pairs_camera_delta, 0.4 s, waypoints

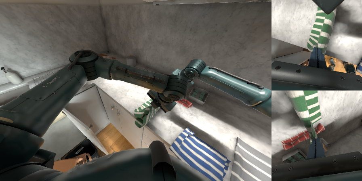R 235 -29 568, -2 28 96, -66 -72 20, 1. L 92 67 464, -13 36 92, 67 72 -18, 2. Base. Head 12 42. Camera 1432, 0 -74 -67

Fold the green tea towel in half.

R: position x=+23 y=+37 z=+6 rotation rx=+1.0 ry=-2.0 rz=+1.5 grip=+2 | L: position x=+23 y=+37 z=+6 rotation rx=+1.2 ry=-1.4 rz=+1.5 grip=+2 | base forward=+0 left=+0 turn_left=+0.0 | head pan=+0.2 tilt=+0.0
